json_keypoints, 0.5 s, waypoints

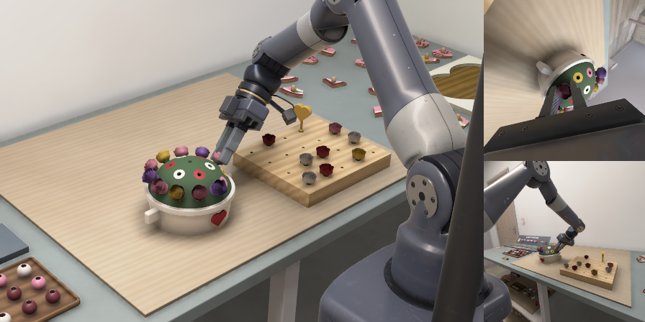R 556 19 106, -11 69 -71, -88 27 39, 25. Base. Camera -461 935 881, 63 -60 -50, -68 -74 3
{"arm": {"points": [569.2, -64.5, 192.0, 576.1, 12.7, 97.5, 536.2, 24.7, 115.4]}, "base": [0.0, 0.0, 0.000]}

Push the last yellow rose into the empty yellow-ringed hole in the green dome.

{"arm": {"points": [570.3, -77.0, 203.5, 583.7, -2.7, 105.6, 530.9, 13.5, 129.0]}, "base": [0.0, -0.1, 0.000]}
